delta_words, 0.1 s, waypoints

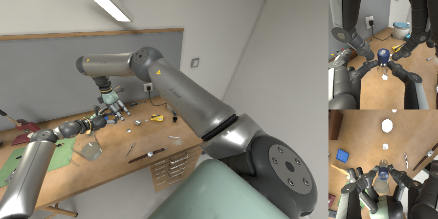R -300 453 491, -1 100 0, 84 1 -54, 35, tips 0 -27 145, 23 102 129, 0 25 147, -23 101 131. L -303 484 485, 50 40 77, 83 5 -56, 20, tips 0 19 144, 23 -78 145, 0 -18 146, -23 -78 145. Base. Head -39 41. Camera 670, 0 66 75, 100 0 0

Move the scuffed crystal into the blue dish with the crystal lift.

R right 0 tipaway 0 open 1t500499500m500500500r500502499 L right 0 ccw 1 close 14t500477490i500500500m500537479r500500500 B569579455 E502500
